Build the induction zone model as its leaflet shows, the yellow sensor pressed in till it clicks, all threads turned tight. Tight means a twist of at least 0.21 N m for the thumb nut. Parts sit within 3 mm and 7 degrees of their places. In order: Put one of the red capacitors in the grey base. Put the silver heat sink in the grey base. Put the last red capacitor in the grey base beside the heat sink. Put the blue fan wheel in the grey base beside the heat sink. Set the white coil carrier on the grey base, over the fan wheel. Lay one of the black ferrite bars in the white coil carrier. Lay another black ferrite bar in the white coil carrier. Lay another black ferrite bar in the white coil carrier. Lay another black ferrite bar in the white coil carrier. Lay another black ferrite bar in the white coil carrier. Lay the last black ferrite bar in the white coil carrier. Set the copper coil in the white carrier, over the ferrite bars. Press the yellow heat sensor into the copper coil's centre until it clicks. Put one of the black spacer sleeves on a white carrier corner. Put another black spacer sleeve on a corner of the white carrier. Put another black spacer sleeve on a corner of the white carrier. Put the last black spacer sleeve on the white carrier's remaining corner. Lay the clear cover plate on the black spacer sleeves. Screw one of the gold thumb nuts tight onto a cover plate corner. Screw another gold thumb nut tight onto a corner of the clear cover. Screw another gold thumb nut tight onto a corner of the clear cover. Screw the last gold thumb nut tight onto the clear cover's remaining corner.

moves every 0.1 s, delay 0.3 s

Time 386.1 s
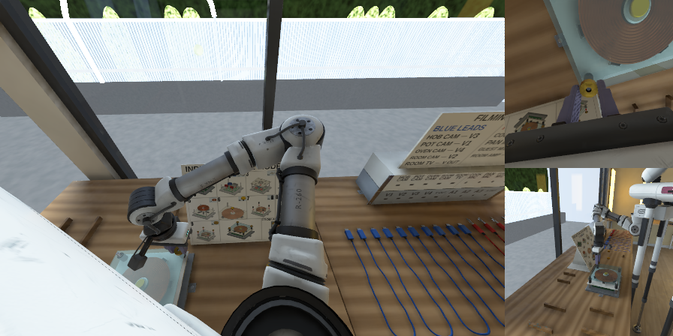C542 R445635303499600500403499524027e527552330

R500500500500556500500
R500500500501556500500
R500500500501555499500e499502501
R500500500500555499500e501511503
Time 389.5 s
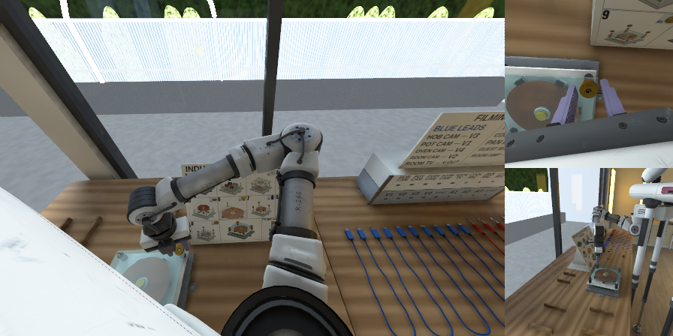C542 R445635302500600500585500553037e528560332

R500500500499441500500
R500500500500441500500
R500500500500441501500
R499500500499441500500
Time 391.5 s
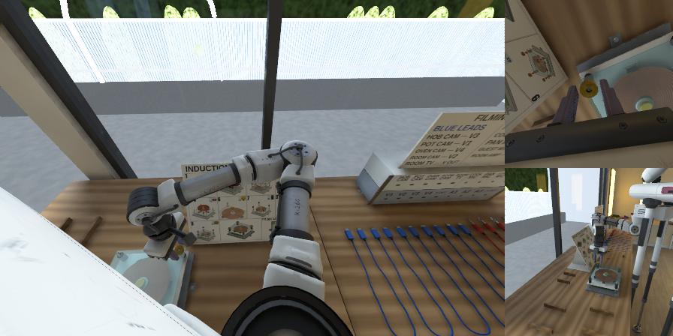C542 R445635302500600500486500401027e529572333

R500500500500513500493e499503500
R500500500500536500504
R500500500501553500500
R500500500501558500500
R500500500500559500500
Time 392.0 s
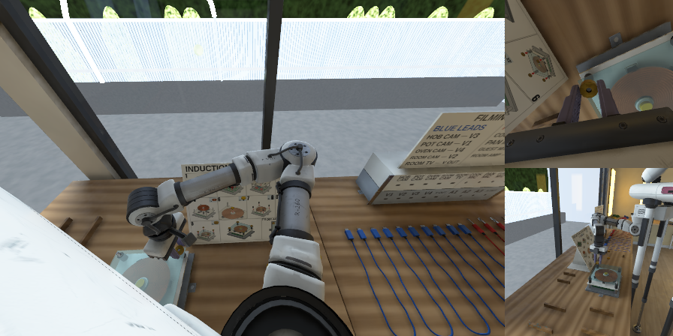C542 R445635302500600500472500404027e529573334

R500500500500559500500
R500500500501559499500e498496500
R500500500501559499500
R500500500500559500500
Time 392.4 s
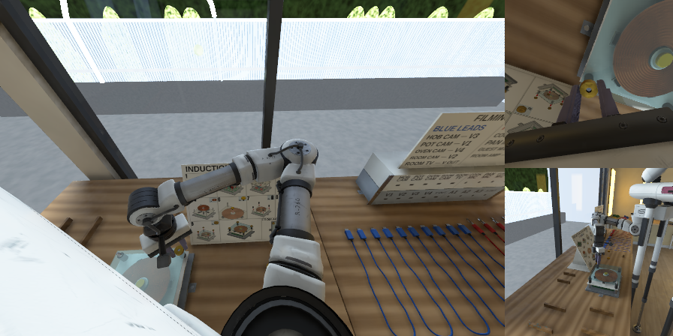C542 R445636302500600500409500458027e529570333

R500500500500559500500
R500500500500559499500
R500500500500559499500e500495500
R500500500501559499500
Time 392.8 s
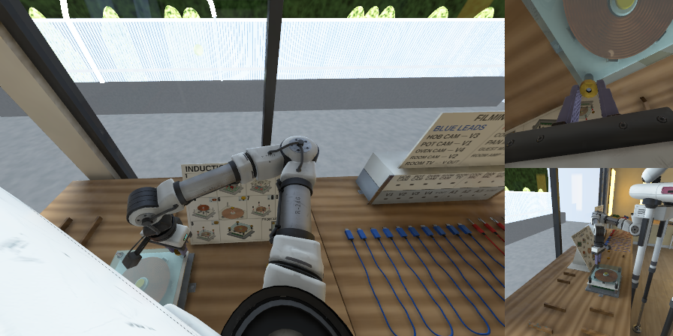C542 R445635302500600500409500542027e529568333

R500500500501559499500
R500500500500559500500
R500500500500559500500
R500500500501559499500e500494500
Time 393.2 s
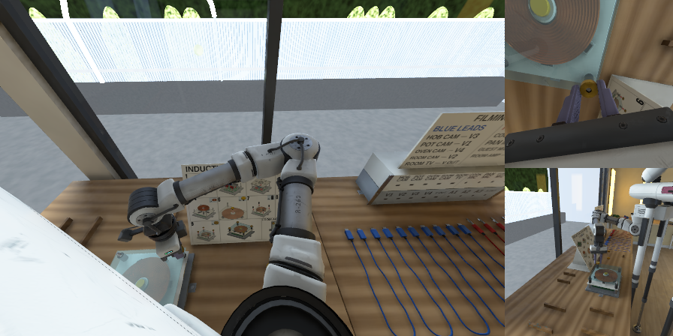C542 R445636302500600500474500597027e528565333

R500500500501559499500
R500500500501559500500
R500500500501559500500
R500500500500559499500
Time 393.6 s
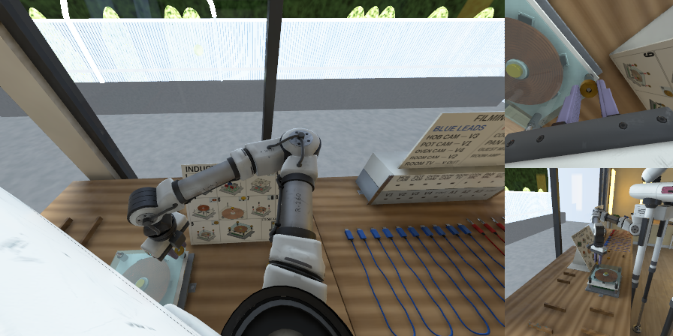C542 R445636302500600500557500582027e528562332

R500500500500559499500
R500500500501559499500
R500500500501559499500e499492499
R500500500500546500500
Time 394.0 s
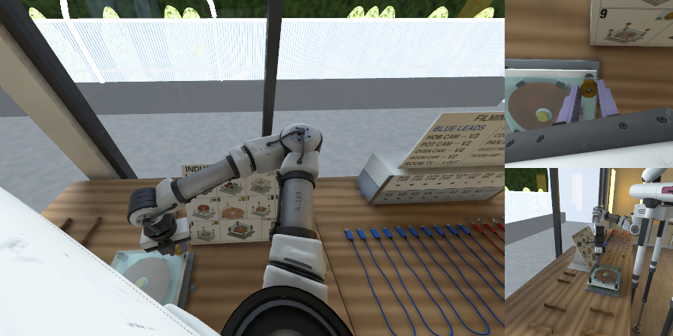C542 R445636302500600500600500509027e528558331

R500500500500523500500
hold
hold
R500500500500500500511
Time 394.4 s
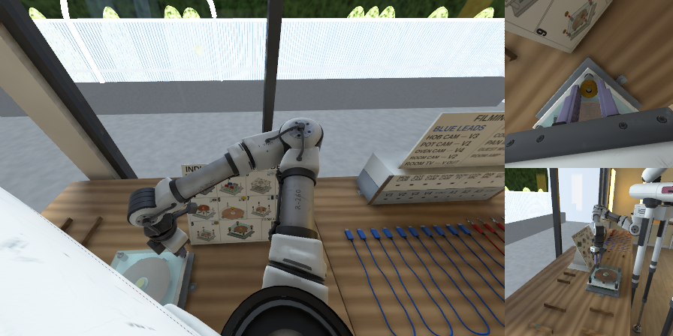C542 R445636302500600500580500440027e527555331

hold
hold
hold
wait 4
R500500500500496500500
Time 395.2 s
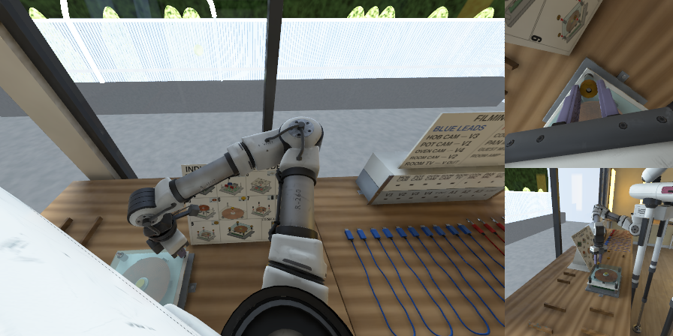C542 R445636302500600500579500438038e527555331

R500500500500476500500
R500500500499454500500
R500500500499443500500
R500500500500441500500
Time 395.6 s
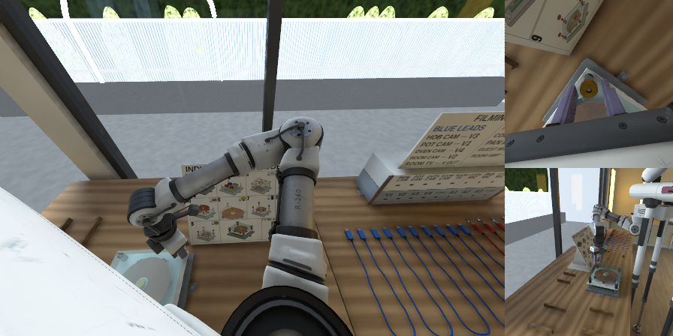C542 R445636302500600500587500451038e527556331

R500501500500441500500
R500501500499441501500
R500500500499441501500
R500500500500441500500
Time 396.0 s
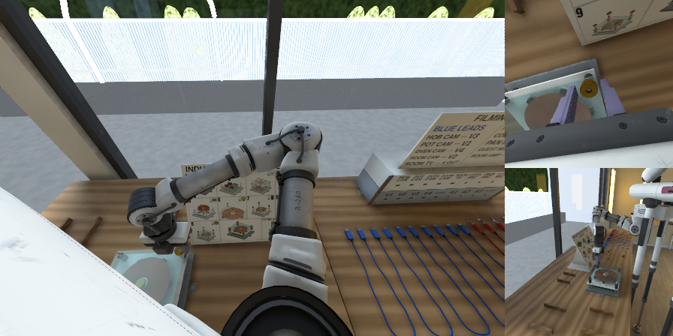C542 R445636302500600500597500523038e528560332

R499500500500441500500
R499500500500441501500
R500500500499441501500
R501500500499441500500
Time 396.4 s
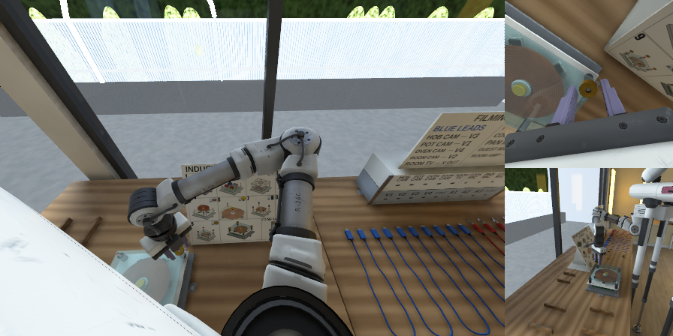C542 R445636302500600500545500589038e528563332

R500500500500441500500
R500500500500441500500e501510502
R500500500499441500500
R500500500499442500500
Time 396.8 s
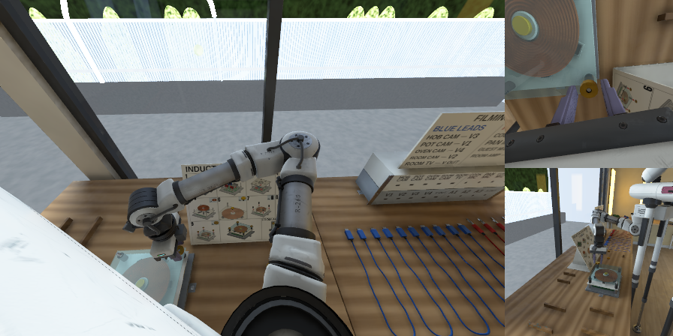C542 R445636302500600500461500592038e529566333

R500500500500442501500
R500500500500441501500
R500500500499441500500
R500500500499441500500
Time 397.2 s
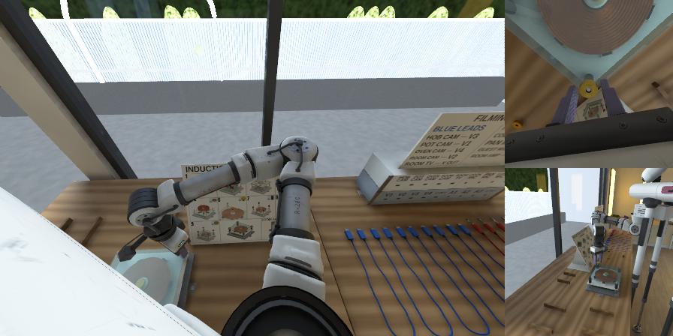C542 R445636302500600500404500529038e529570333

R499500500500441500500
R500500500500441500500
R500500500500441500500
R500500500499445500485
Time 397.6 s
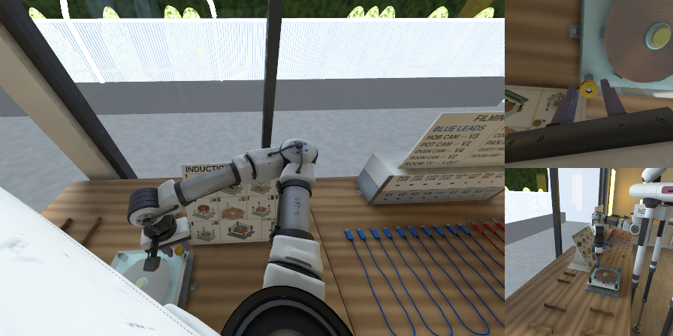C542 R445636302500600500416500446038e529571333

R500500500499465500500
hold
hold
hold
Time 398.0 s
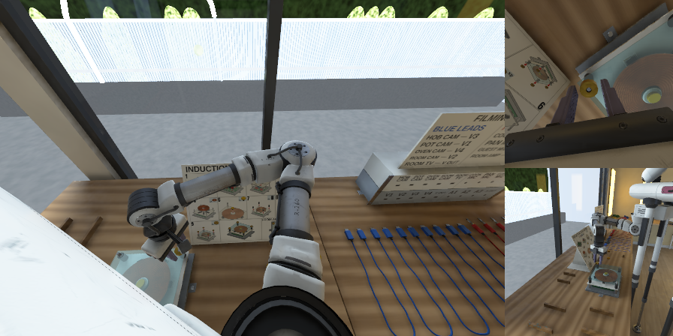C542 R445636302500600500482500402038e529573334

hold
R500500500500504500500
R500500500501524500495e500501500
R500500500501546500500
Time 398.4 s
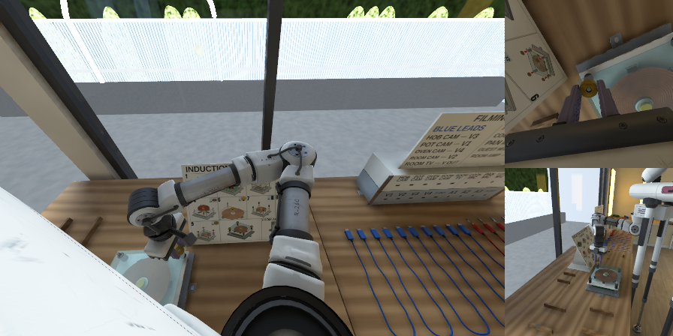C542 R445636302500600500486500401026e529573334

R500500500501556500500
R500500500501558500500
R500500500501559499500
R500500500500559499500e499497500
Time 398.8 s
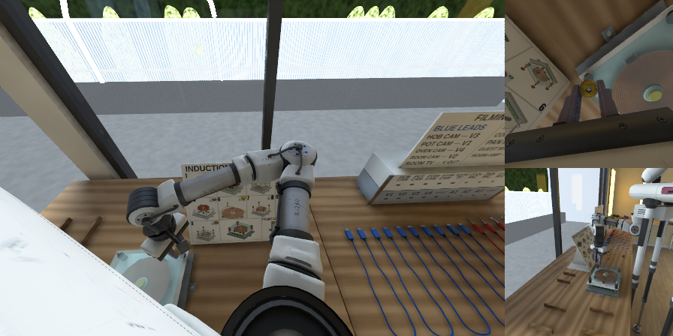C542 R445635302500600500444500417025e529572333

R500500500500559499500
R500500500501559500500
R500500500501559499500
R500500500501559499500
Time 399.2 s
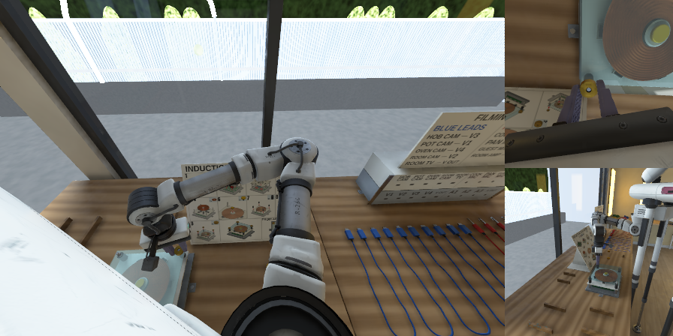C542 R445636303500600500401500489025e529570333

R500500500500559500500e499496499
R499500500500559500500
R499500500500559500500
R499500500501559499500
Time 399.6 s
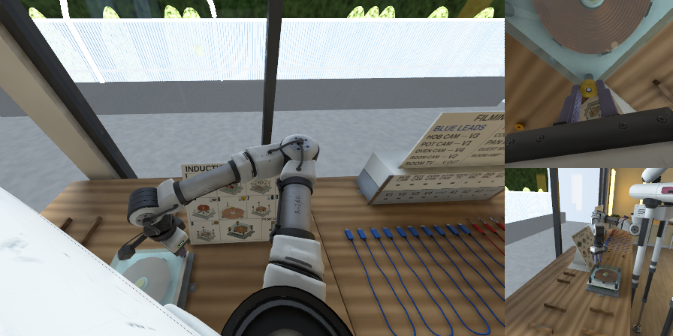C542 R445636303500600500428500569025e529567333

R499500500501559499500e498495500
R499500500501559500500
R499500500501559500500
R499500500501559500500
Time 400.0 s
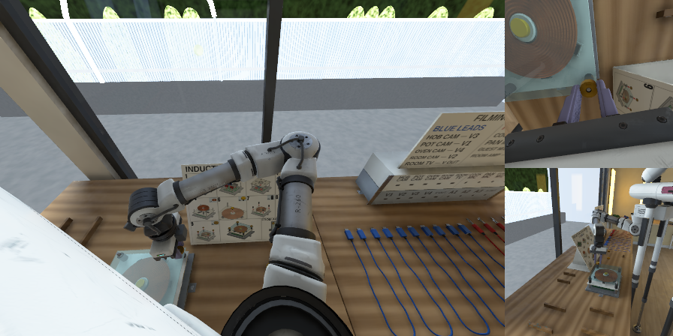C542 R445636302500600500506500600025e528564333

R500500501501559500500
R500500501501559499500
R500500501501559499500
R500500501501559499500e498493499
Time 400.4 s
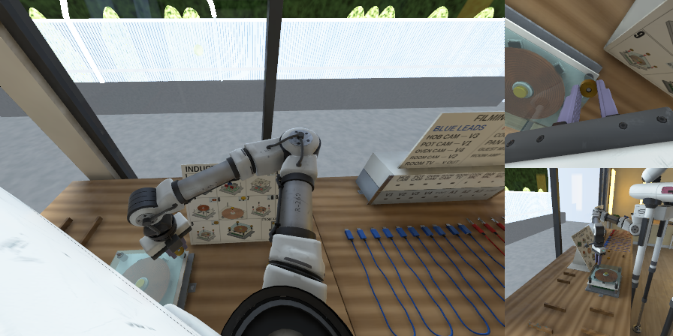C542 R445636302500600500581500559025e528561332

R500500501501559499500
R500500501501556499500
R500500501501535499500
R500500501500513499500
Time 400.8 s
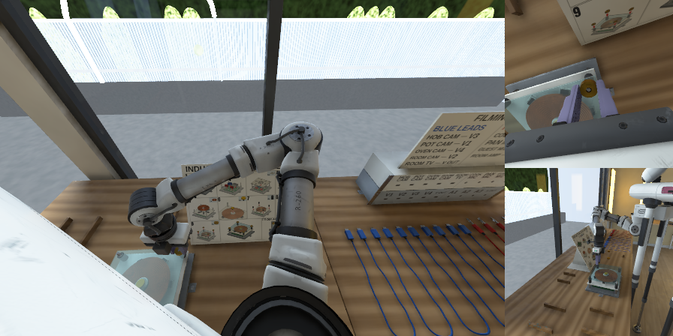C542 R445636302499600500594500466025e528558331

hold
hold
R500500501500500500512
hold
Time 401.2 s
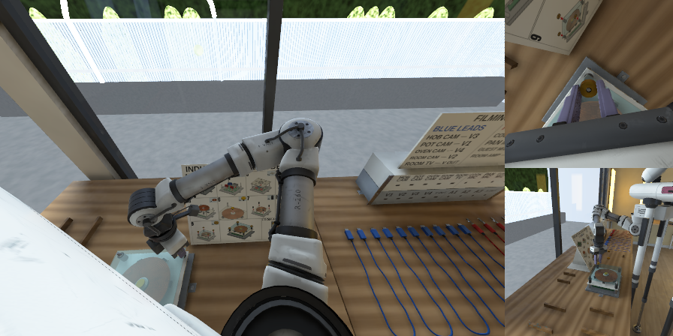C542 R445636302500600500579500438025e527556331

hold
hold
hold
hold
R500500500500487500500
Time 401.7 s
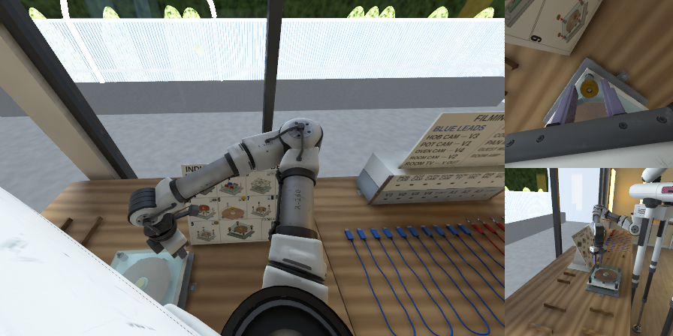C542 R445636303500600500579500438037e527556331

R500500500500464500500
R500500500500448500500
R500500500500443500500
R500500500500442500500
R500500500499442500500
